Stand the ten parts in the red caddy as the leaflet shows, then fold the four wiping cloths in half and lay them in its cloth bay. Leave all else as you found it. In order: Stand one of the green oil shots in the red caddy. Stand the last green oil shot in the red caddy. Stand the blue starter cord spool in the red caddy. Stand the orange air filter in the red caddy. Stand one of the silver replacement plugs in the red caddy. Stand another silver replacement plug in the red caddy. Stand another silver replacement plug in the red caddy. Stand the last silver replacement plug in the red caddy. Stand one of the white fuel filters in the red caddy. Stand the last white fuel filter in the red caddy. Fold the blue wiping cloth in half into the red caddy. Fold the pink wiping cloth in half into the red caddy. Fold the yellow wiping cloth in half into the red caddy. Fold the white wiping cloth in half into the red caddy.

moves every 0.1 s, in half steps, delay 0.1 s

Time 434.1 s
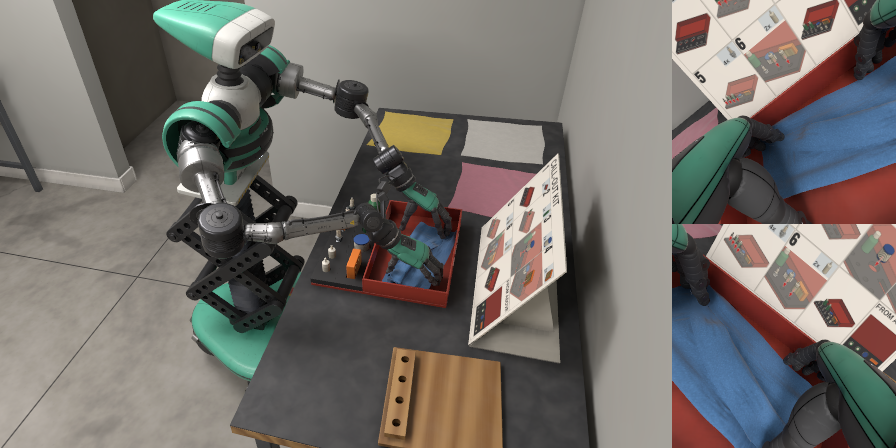C539 R539737495505600508598497481096t513485622i521603625m504605625r488605621l472600604e430684477 L550737535500600491407503536096t515511623i521397625m503389625r487394622l472400605e505684631

Lm499504500
Rt501503501 Li500499500m500505501
Li500501500m500506501
Rt501503501 Lm500506501
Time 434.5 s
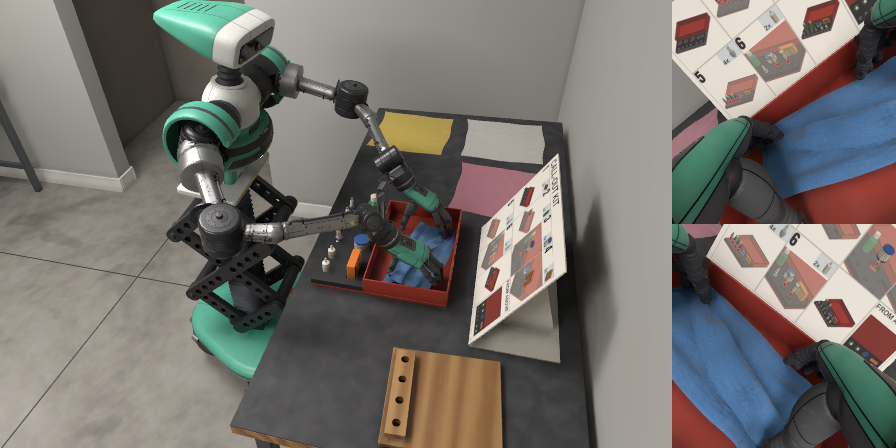C539 R539737495505600508598497481096t514487623i521603625m504606625r488606621l472601604e430684477 L550737535500600491407503536096t515511623i521395624m503390624r487394622l472400604e505684631

R503500500 L500504500m500507502
R503498500l500503498 L500500500m500507502
R501490498t501502501m500499500 L500494500m500507502
R500482500 L500488500
